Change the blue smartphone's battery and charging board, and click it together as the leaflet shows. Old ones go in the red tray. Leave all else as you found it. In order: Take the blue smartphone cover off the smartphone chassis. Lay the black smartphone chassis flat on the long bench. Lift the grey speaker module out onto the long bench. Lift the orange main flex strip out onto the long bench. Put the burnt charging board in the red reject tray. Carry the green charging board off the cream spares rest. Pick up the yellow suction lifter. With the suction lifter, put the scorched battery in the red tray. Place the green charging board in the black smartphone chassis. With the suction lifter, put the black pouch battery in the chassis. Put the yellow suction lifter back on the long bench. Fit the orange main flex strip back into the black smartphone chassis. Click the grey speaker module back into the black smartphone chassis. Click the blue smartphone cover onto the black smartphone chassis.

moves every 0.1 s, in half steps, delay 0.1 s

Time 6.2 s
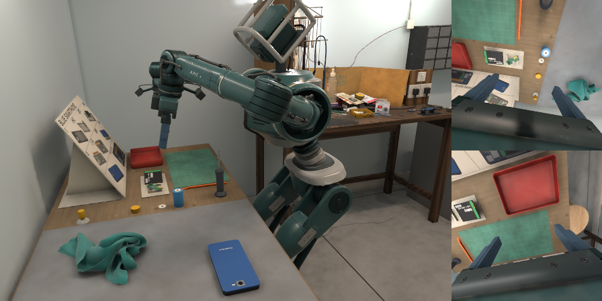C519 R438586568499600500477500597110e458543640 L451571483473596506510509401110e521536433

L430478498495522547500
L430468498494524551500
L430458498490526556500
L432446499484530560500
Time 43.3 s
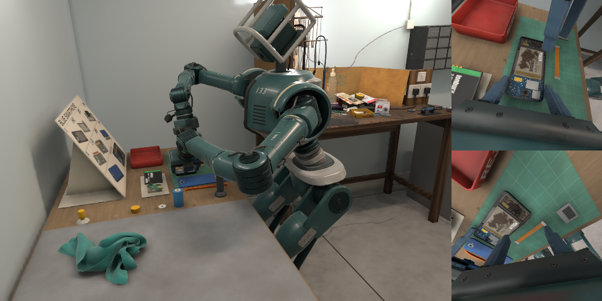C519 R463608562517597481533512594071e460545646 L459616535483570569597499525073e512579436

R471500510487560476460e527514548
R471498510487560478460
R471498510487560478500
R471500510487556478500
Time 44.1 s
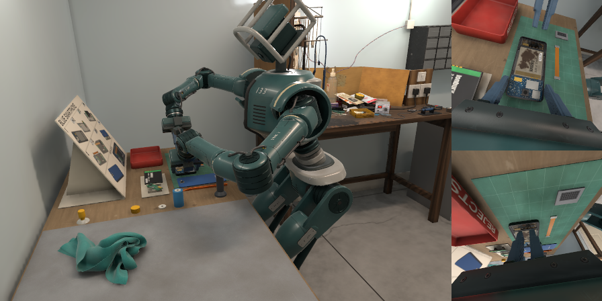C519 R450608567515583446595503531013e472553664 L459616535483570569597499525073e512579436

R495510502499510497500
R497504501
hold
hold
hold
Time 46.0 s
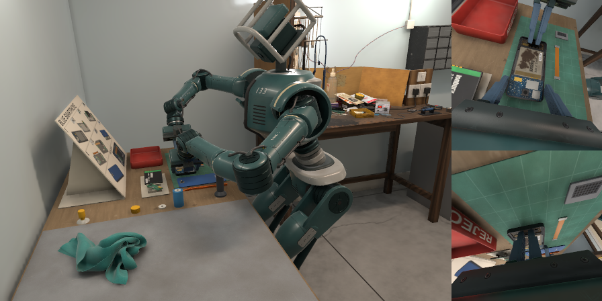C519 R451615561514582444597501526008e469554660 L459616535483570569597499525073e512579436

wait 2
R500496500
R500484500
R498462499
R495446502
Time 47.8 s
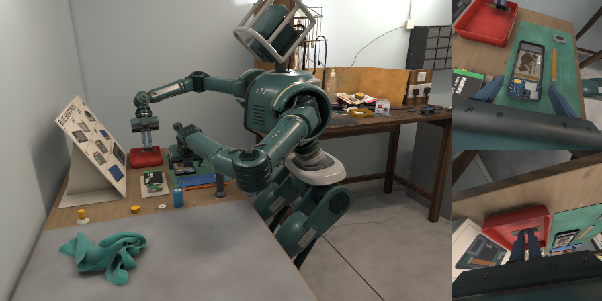C519 R416612580514582445597500525008e466557657 L459611535482571568597500526090e512576436

R500514500 L471474434493458489500
R500506500501500498510 L464492419492448486500
R500506500501500498508 L462502412493444485500
L461504409493442485500e522478487
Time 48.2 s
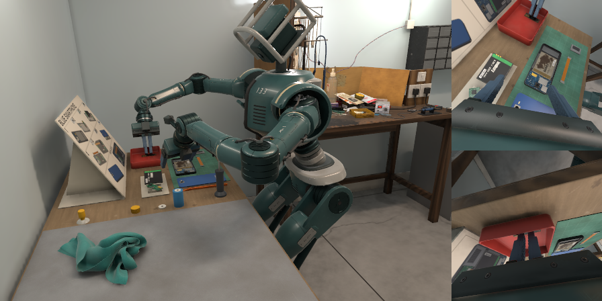C519 R415615580514582444597500525008e465558656 L454604523471575559587495549090e517570431

L463504410491442484500e514476490
R500502500 L465502410491444484500e506480496
R500478500 L465502408491442484500e503486497
R501452496502504501500 L466502407490442486500e495484502
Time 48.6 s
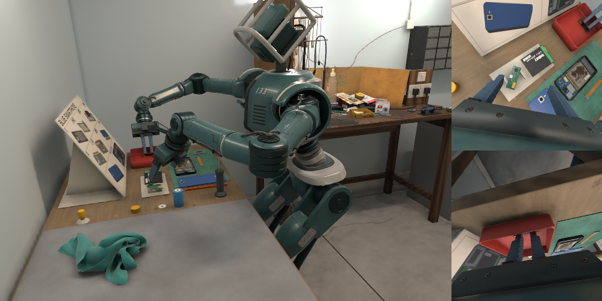C519 R415615580515582444597500525016e465558656 L444605501458584535552490585090e521565429

R504444482504516500500 L468502407490442486500
R508456467508528496497 L465502408491444484500
R512474451510540495500 L456502411491448484500
R514490439512552496500e494460483 L447502417492452486460
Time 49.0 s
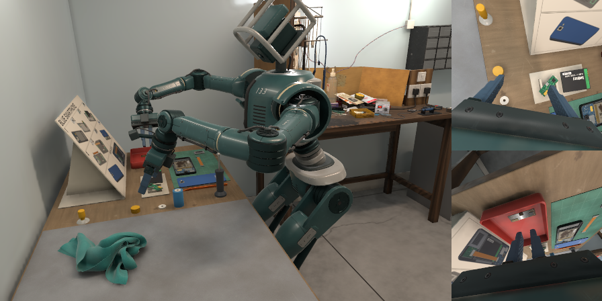C519 R416605576509583446599498514013e466553657 L436605480459591510509493599090e519563430

R516500433515560495500 L441502429493462491460
R519500432515562495500 L433500444494474493460
R519502430515562495500 L424500457497484497465
R519502432515564493500 L420502468498492499500
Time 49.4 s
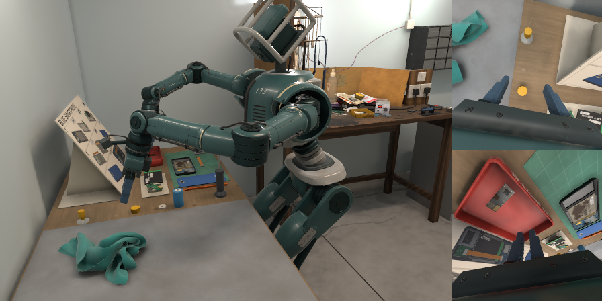C519 R420604562490589455595495471013e463543650 L423606464466594493479499598066e509561435

R520502433515564493500 L416502473
R520502433515564495500e484444392 L418500479
R520502433513564494500 L432500483
R522500434512564491500 L448500490
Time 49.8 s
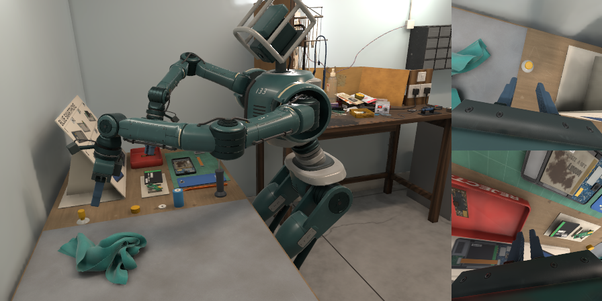C519 R423604548479593471575497434013e458531629 L407606458467594492474500597040e496560447

R525500432507564488500 L470500495
R526500431501564485500
R528500429500564483500
R528502429498564482500
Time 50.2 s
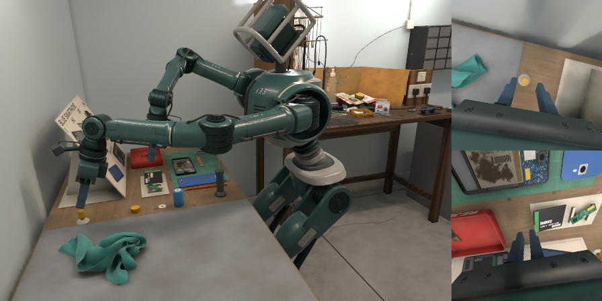C519 R429604531477597490529497404013e457527605 L398606457467594492475500597040e491560454

R527502427497562484500 L500500500
R527500427499562485500
R529500427499562485500
R528500429499560485500
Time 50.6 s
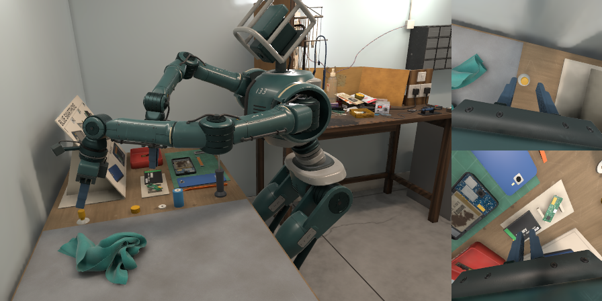C519 R435605515488599498480496402013e460531586 L398606457466594492475500597040e491560454

R523504436499554487500
R519508447500546489500
R513516464500530494500
R507524481499516497500
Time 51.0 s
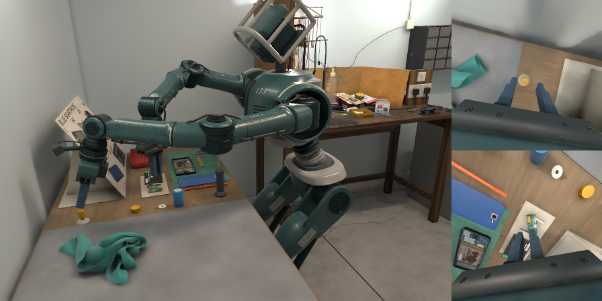C519 R440605501498600501441499419013e464537570 L398606457466594492475500597040e491560454

R503516492
R501506498
R500500500500500500500
hold
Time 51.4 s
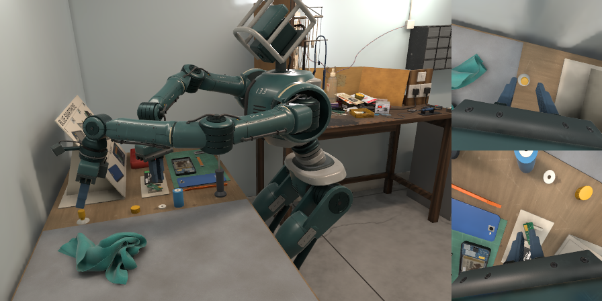C519 R441609498500600500435500424013e465540568 L398606457466594492475500597040e491560454

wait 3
R503514497
R506526496
R504524495498498499500
R501514498
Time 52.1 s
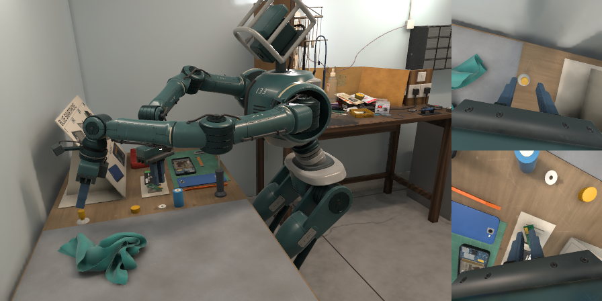C519 R442612498500600501435500424013e465541567 L398606457466594492475500597040e491560454

R500512500
R500512500e494514498 L500504500
Re496510500 L500520496
R500502500500500500487 L498538493
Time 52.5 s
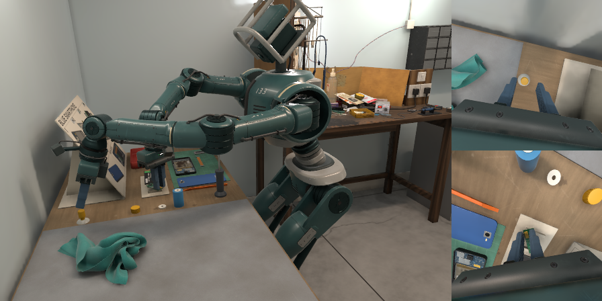C519 R442614497500600500436500423013e465544567 L398606457466594492475500597040e491560454

L498542493
L498534499
L499518502
L500506500500500500460
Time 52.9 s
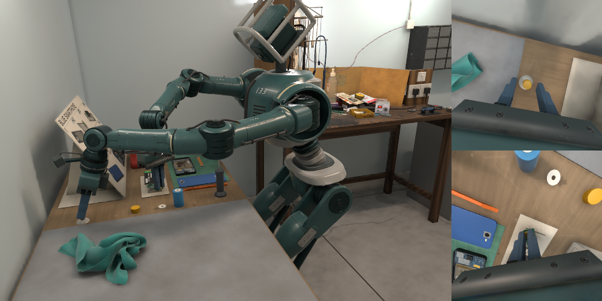C519 R442614497500600500436500423006e464544567 L398614456466594492475500597040e491564454

hold
hold
hold
hold
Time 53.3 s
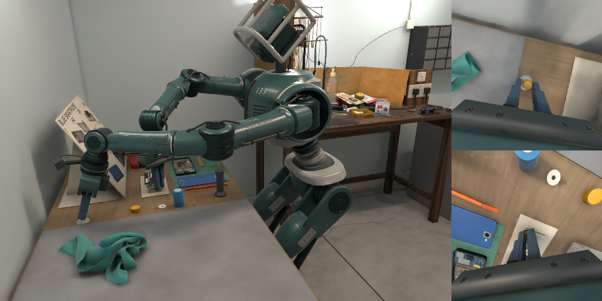C519 R442614497500600500436500423006e464544567 L398615456466594492475500597018e491564454

hold
R502498501
R502478501
R499458504500498500500
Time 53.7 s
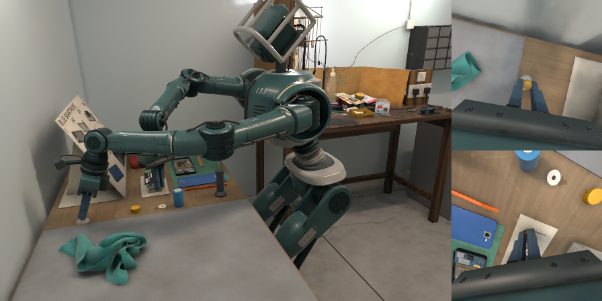C519 R442614497500600500436500423006e464544567 L398615456466594492475500597017e491564454

R501454515500488500500
R503464531501474498500 L500496500
R507480551501458498500 L502472501
R510494565500444500500 L509448503
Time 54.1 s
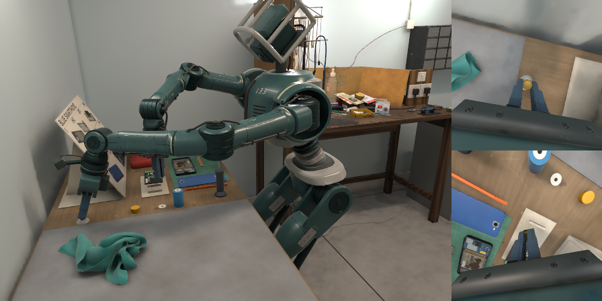C519 R443606501500600500444500417006e463538572 L398614455466594492475500597017e491564454

R512500577500434500500 L538452512
R512502583501428498500 L572470520
R513500588501426498500 L593488526501500498500
R513500588501426498500 L601496533
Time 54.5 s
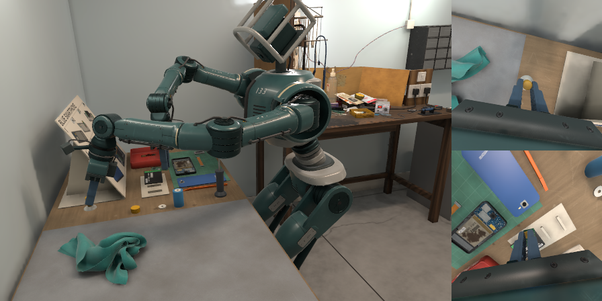C519 R445605517500600500490500400006e457533589 L406605458466594491475500597017e498560445

R512500588501426498500 L598502547
R513502588501426498500 L591504561501502498500e544496467
R513502588500426500500 L576504577501504498500e523494483
R513502588500426500500 L561504590501504498500e500498500
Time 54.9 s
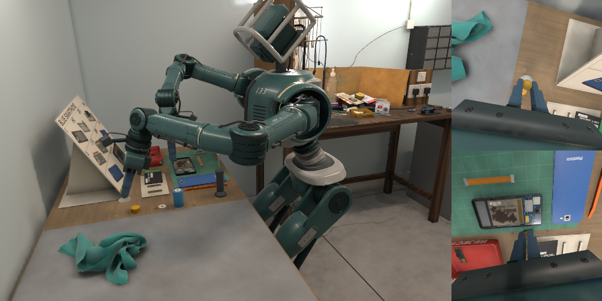C519 R448605537500600500546500411006e455533610 L427604467466594491476500597017e511560434

R513500588501426498500 L546504600501506498500e478500513
R513500588501426498500 L535502607503506499500e463500525
R513500588500424500500 L528502608502506501500e453500534
R513500586500424500500 L526502608500506500500e449500541
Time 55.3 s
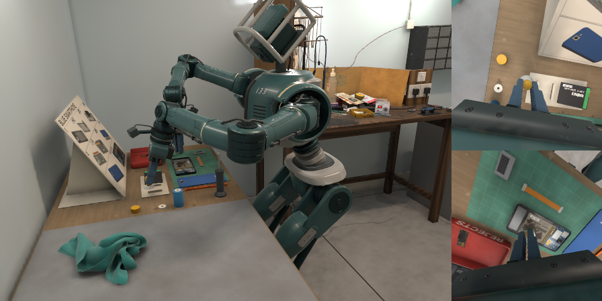C519 R451605554500600500583500444006e457535630 L438605486466594493479500598017e508560437

R513500586503424499500 L528504608500506500500e444498548
R511502587503426499500 L529504607500506500500e444498554
R511502587500426500500 L529502607500506500500e446498559
R513502586500426500500 L527500606502506501500e445498567
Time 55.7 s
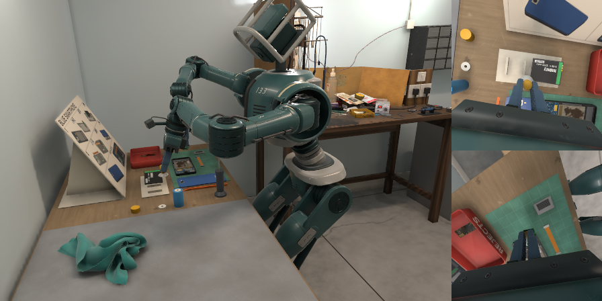C519 R454606576500600501600500506006e464539649 L445605512465594494484501599017e496560447

R512502577500432500500 L528502608502506501500
R510500565501442498500 L528502604500506500500
R507500551503456499500 L524502592501506498500
R504500536502468501500 L519502575500506500500
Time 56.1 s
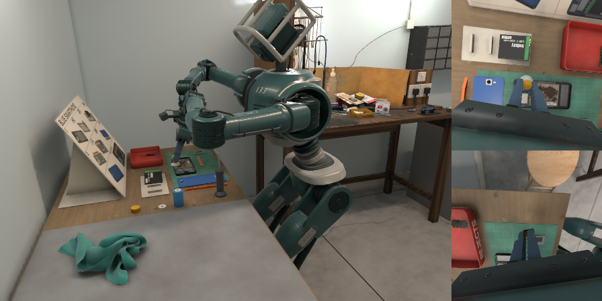C519 R457606591499600500587500550006e475544665 L451606533465593496488500599017e485559464

R502500522500480500500 L514502550
R501500513500488500500 L507500528502502501500
R501500509500492500500 L502500511
R502500507500494500500 L501500503
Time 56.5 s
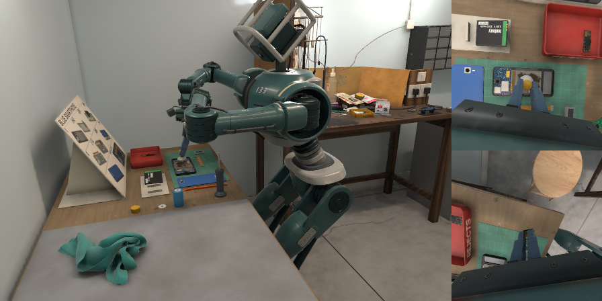C519 R458606599499600501573500568006e480547670 L455606548465593497491500600017e481559474

R500500504
hold
hold
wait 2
R500500500500494500500 L500516500499500497500
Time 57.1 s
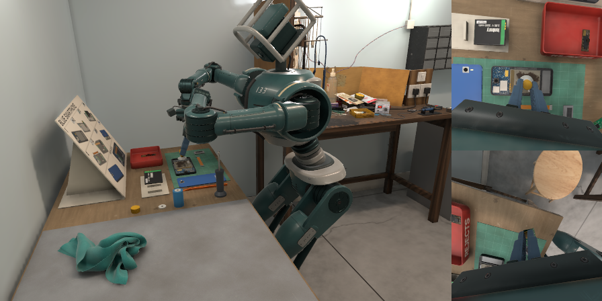C519 R458606600499600501571500570006e481547671 L455606548465594497492500600017e481559475

R500500500500488500500 L499530497
R500500500500480500500 L498528499499500497500
R500500500500472500500 L500518500
R500500500498464499500 L502516501
